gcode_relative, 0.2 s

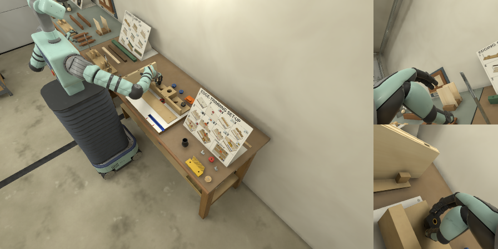R 512 -218 67, -1 0 -100, 94 35 -1, 27, tips 7 21 104, 21 58 105, 6 62 105. L 253 620 172, 78 14 -61, -46 -54 -71, 60, tips 12 -3 104, 18 -76 105, 4 -76 105. Base. Camera -139 -1324 1182, 39 46 -80, 76 -65 0

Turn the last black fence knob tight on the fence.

T1 G91 G1 X0.2 Y0.3 Z0.1 A0.0 B0.0 C-6.2 S11.4
T1 M100 (thumb) 1.3 0.7 -0.3
T2 G91 G1 X0.0 Y0.4 Z-0.2 A0.0 B0.0 C0.0 S60.6
